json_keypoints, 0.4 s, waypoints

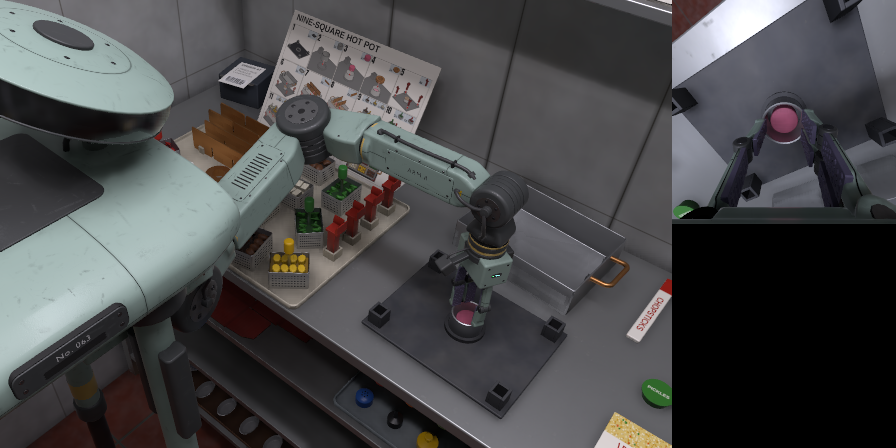R 605 -320 72, 0 0 -100, 51 86 0, 44. Base. Camera -165 -603 945, 59 45 -66, 64 -77 4
{"arm": {"points": [604.9, -320.6, 192.4, 588.8, -348.1, 72.4, 621.3, -292.9, 72.4]}, "base": [0.0, 0.0, 0.000]}

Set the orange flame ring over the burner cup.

{"arm": {"points": [604.9, -320.8, 192.2, 579.8, -363.5, 72.0, 630.4, -277.5, 72.3]}, "base": [-0.1, -0.1, 0.000]}
